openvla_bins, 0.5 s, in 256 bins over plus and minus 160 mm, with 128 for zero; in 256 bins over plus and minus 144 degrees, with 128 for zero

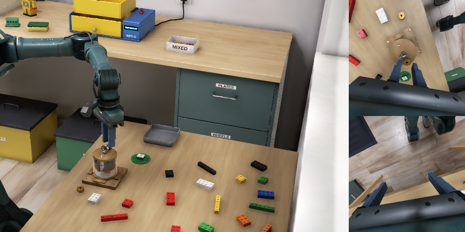R -553 162 1318, -5 89 46, 43 -40 81, 110. L -204 77 1617, -5 88 47, -56 -41 72, 27. Base. Camera 946, 5 -89 -46

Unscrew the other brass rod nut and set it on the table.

128 128 128 128 128 128 255 128 137 133 128 128 128 62 128 128 128
